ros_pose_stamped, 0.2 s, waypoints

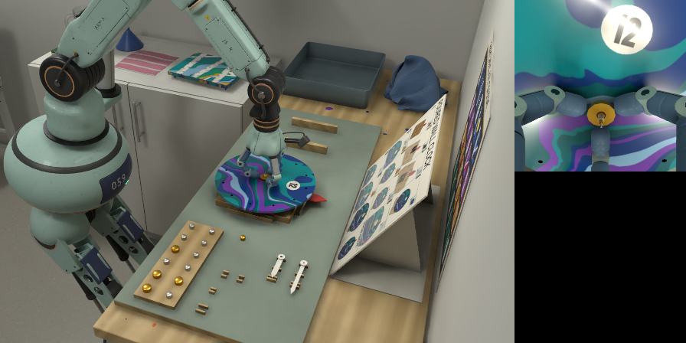R 470 33 57, 1 0 -100, -26 -97 -1, 29, tips 0 -23 132, 20 11 132, -19 12 132. Base. Camera 820 -978 836, -28 77 -58, 93 36 2
pose: {position: {x: 0.4702, y: 0.0334, z: 0.0569}, orientation: {x: -0.991, y: 0.131, z: -0.004, w: 0.002}}
gripper: {position: 0.0293}
thumb: {thumb_x: 0.0000, thumb_y: -0.0226, thumb_z: 0.1320}
index: {index_x: 0.0197, index_y: 0.0115, index_z: 0.1325}
middle: {middle_x: -0.0194, middle_y: 0.0115, middle_z: 0.1323}
base: {forward: 0.0000, left: 0.0000, turn_left: 0.000}

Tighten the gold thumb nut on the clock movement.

pose: {position: {x: 0.4699, y: 0.0328, z: 0.0570}, orientation: {x: -0.995, y: -0.100, z: -0.008, w: 0.001}}
thumb: {thumb_x: 0.0000, thumb_y: -0.0225, thumb_z: 0.1320}
index: {index_x: 0.0198, index_y: 0.0116, index_z: 0.1324}
middle: {middle_x: -0.0190, middle_y: 0.0111, middle_z: 0.1322}
